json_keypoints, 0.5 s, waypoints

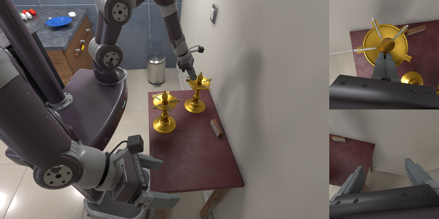R 366 -216 380, 74 24 -63, 51 -81 28, 94. L 407 421 215, 48 -2 -88, -6 -100 0, 5. Base. Camera 394 -364 795, -12 66 -74, 98 19 1
{"right": {"points": [277.6, -244.7, 456.0, 337.1, -169.2, 364.2, 395.0, -262.1, 396.2]}, "left": {"points": [350.0, 424.0, 320.1, 406.5, 408.7, 214.6, 408.0, 433.6, 214.8]}, "base": [0.0, 0.0, 0.000]}

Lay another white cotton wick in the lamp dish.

{"right": {"points": [277.3, -244.9, 456.0, 336.7, -169.3, 364.4, 394.6, -262.2, 396.2]}, "left": {"points": [349.0, 423.0, 306.4, 405.8, 410.2, 200.9, 406.9, 430.1, 201.0]}, "base": [-0.1, 0.1, 0.000]}
